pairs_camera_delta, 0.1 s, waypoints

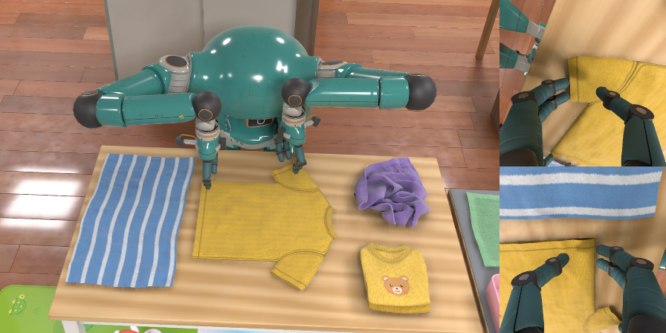R -109 26 1688, -2 73 68, 4 -68 73, 40, tips 0 -29 145, 12 28 146, -12 28 146. L 111 -11 1728, -1 73 68, 46 61 -65, 40, tips 0 29 145, 12 -28 146, -12 -28 146. Base. Camera 1993, 2 -73 -68

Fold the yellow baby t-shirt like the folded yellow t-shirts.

R: position x=+0 y=+9 z=+8 grip=-1 thumb thumb_x=+0 thumb_y=+0 thumb_z=+0 index index_x=+0 index_y=+0 index_z=+0 middle middle_x=+0 middle_y=+0 middle_z=+0 | L: position x=+0 y=+10 z=+10 rotation rx=+0.0 ry=+0.2 rz=+0.5 thumb thumb_x=+0 thumb_y=+0 thumb_z=+0 index index_x=+0 index_y=+0 index_z=+0 middle middle_x=+0 middle_y=+0 middle_z=+0 | base forward=+0 left=-1 turn_left=+0.0
